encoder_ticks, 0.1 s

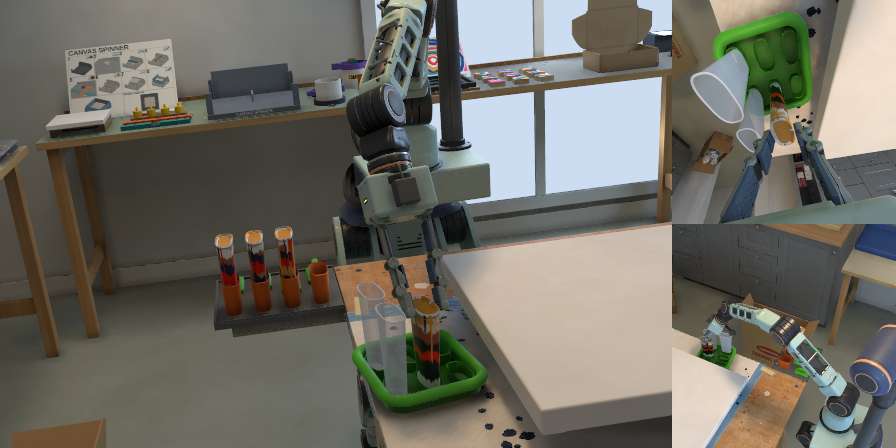R joints 8 47 -18 69 38 42 -47, 754 -168 149, 50 6 -86, -13 99 0, 36. Torso joints 248. Base. Camera 1758 -414 632, -94 13 -33, 17 98 -10
2136,2580,1848,2837,2478,2531,1508,36,248,0,0,2048

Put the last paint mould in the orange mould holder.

2135,2580,1848,2837,2478,2532,1509,27,248,0,0,2048
